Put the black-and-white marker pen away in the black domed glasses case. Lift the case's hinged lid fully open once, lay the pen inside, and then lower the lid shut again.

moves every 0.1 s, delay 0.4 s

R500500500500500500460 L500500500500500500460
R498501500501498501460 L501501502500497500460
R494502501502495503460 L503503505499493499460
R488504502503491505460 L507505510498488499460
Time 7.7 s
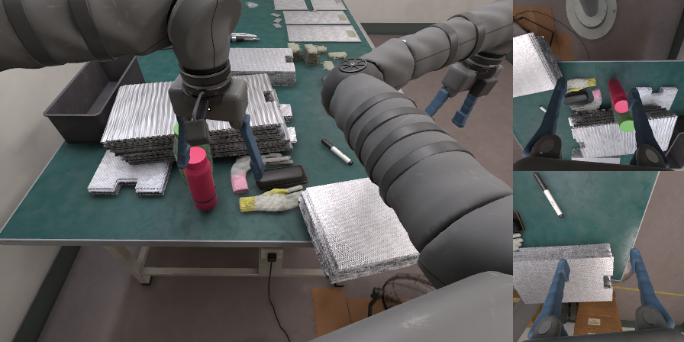C550 R613610380500600500595500532124e539560345 L484590329500600500402500517124e406527298

R483505503504487507467 L510507514496483498461
R479506503505484509500 L512508516496479498500
R478506503506483510500 L512509517496477498500
R476507503506482511500 L512509518496477498500
R476507503506482511500 L513510519496477498500
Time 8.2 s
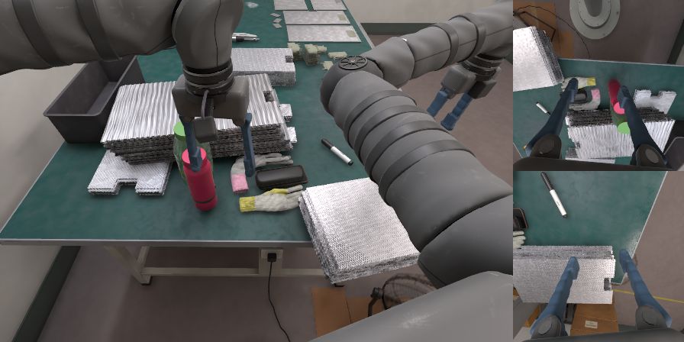C550 R611611380496600502593503538084e538559345 L485591331501600499400501509075e407528299

R476507503506482511500 L513510519496476498500
R476507503506482511500 L513510519496476498500
R476506502506482511500 L512509519496476498500
R476507502506482511500 L513509519496476498500
R476506502506482511500 L513510519496476497500e512519506
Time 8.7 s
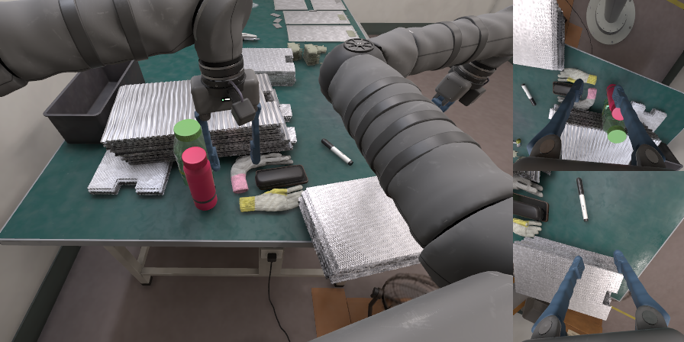C550 R601614382481598507579511560062e537553345 L490595339505600493403503476062e413533302

R476507503506481511500 L513511519497476497500e512520506
R476506503506481510500 L513512519497476497500
R477506502507482510500 L513513519497477497500
R477506502507482510500 L513514519498477496500
R477506502506482511500 L513515520498476496500
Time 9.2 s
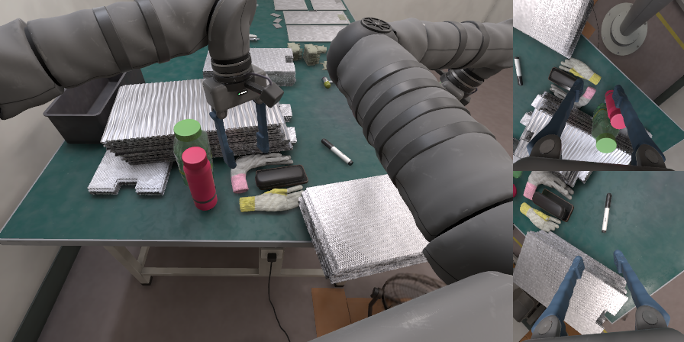C550 R591617382463593508559516579062e538546345 L496599347511599489417503444062e419538305

R476506502506482511500 L513516519499476495500
R477507502506482511500 L513517520499476495500
R477506502506482511500 L513518520500476495500
R477506502506482511500 L513519520500476495500
R476507501506482511500 L514519520500476495500
